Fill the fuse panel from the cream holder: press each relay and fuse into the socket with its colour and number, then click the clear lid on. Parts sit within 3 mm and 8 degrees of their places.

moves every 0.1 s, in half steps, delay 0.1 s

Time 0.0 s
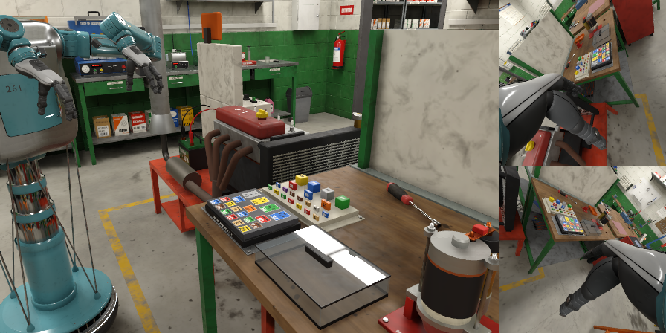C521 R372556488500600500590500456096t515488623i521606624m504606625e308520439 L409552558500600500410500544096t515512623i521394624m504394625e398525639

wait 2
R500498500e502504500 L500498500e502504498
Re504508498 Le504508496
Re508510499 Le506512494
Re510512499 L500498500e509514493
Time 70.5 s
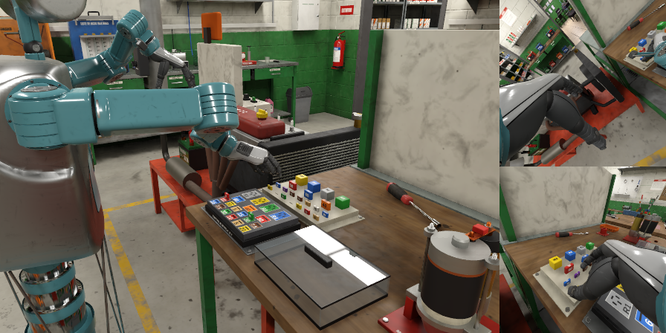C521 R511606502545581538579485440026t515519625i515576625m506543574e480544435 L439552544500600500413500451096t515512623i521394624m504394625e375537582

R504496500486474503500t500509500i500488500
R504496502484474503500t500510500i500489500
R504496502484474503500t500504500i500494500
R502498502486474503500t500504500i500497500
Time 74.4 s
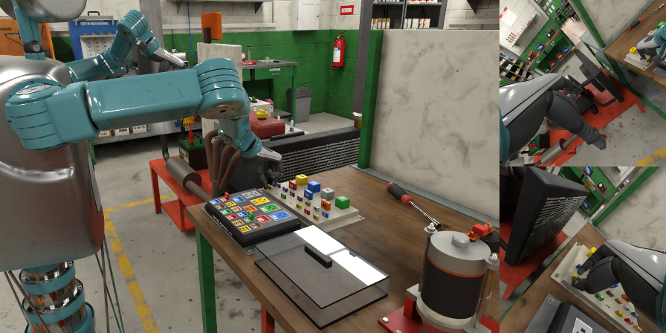C521 R512615503508600504587491549003t515534625i516560626m506543574e483533425 L439552544500600500413500451096t515512623i521394624m504394625e375537582

Rt500505500i501493500
Rt500502499i500497499
Rt500506498i501493497m500500499
Rt501512495i502490495m500500497
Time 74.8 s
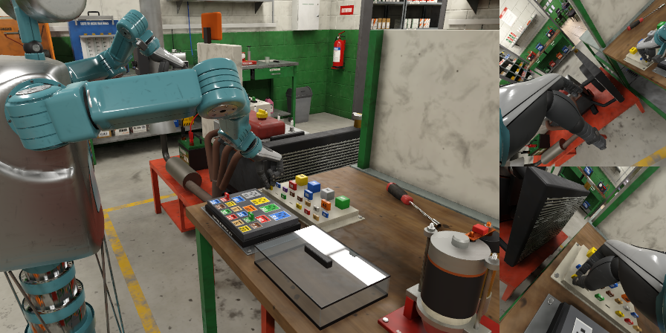C521 R512615503508600504587491549000t515537625i517554626m506543574e483533425 L439552544500600500413500451096t515512623i521394624m504394625e375537582

R500494498t502516494i502489495
R500488498m500500497
R500482500t501515496i502486495m500500497
R498478500t501514496i502485495m500500497
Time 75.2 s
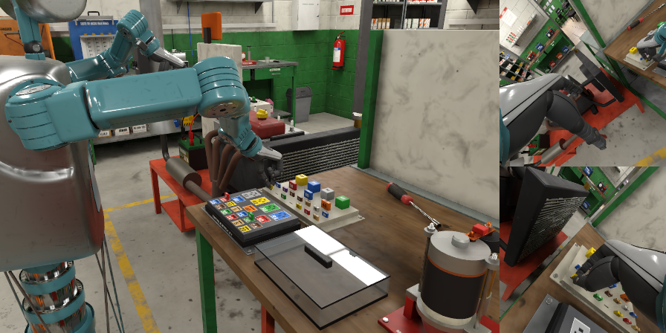C521 R512614503508600504587491549000t515539624i517554626m506543571e483532424 L439552544500600500413500451096t515512623i521394624m504394625e375537582

R492464493500502500500
R485454481500504500500i503484494m500500497
R465464457500504502500
R447478436500504502500t502514495m500500497e502466448
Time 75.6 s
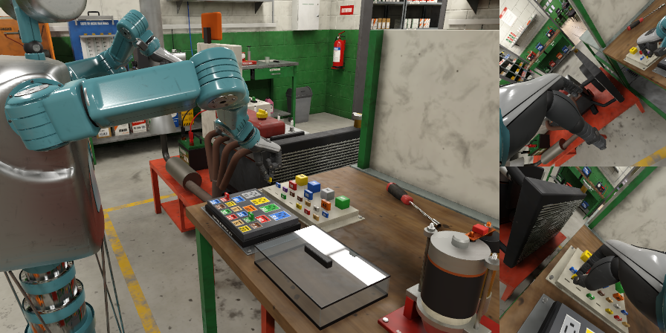C521 R511607501508600504587491548000t515539625i516554626m506543568e483527421 L439552544500600500413500451096t515512623i521394624m504394625e375537582

R437490425500506500500
R435498423498506500500m500500497
R435502423498504500500e504508440
R439504425500504502500e505520436
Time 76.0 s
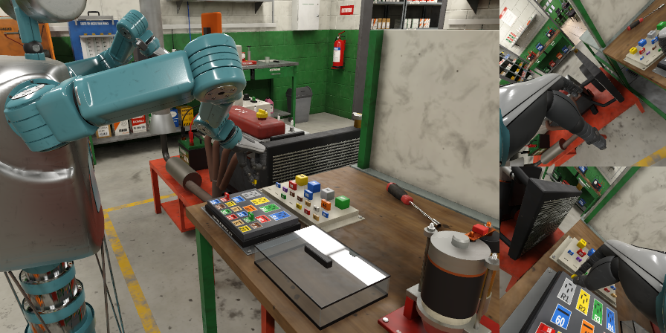C521 R500603488508600505589491545000t515539625i518554626m506543565e483522410 L439552544500600500413500451096t515512623i521394624m504394625e375537582

R447508436500506502500t503514495m500501499
R458514451
R476520472498502500500
R491524489
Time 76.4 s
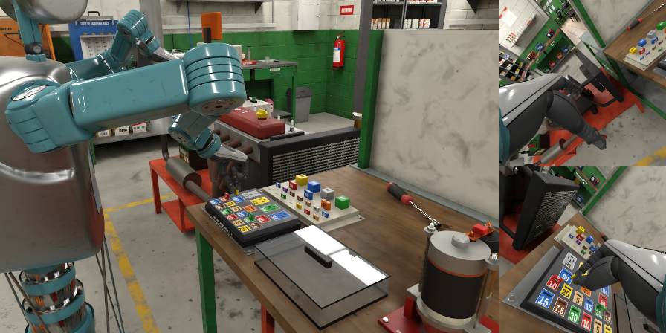C521 R488604473508600504590491542000t515539625i518554626m506544563e484525399 L439552544500600500413500451096t515512623i521394624m504394625e375537582

R498522500
R500516500
R500512500
R500510500
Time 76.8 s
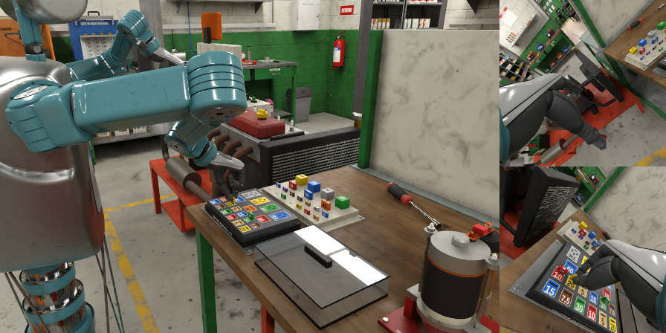C521 R486609471508600504590491542000t515539625i518554626m506544563e485528400 L439552544500600500413500451096t515512623i521394624m504394625e375537582

hold
hold
Rt504518493i502482492
Rt505528487i504471485m500500501
